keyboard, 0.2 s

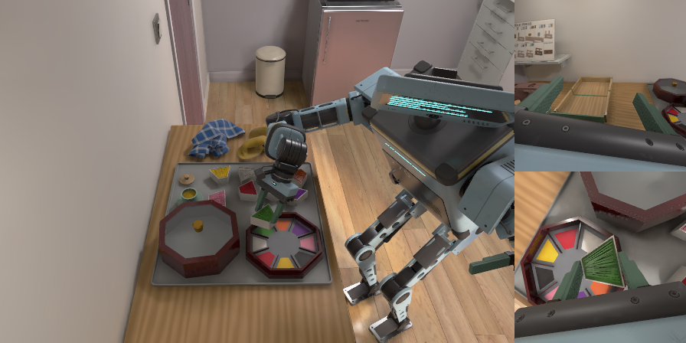R 31 871 774, -32 89 -33, -70 1 71, 56. L 412 582 347, -97 7 -21, -18 30 94, 110. Base. Camera 970, 0 67 74, 100 0 0

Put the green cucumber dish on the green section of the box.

R> d2 f11 s1 i1 q1 x5
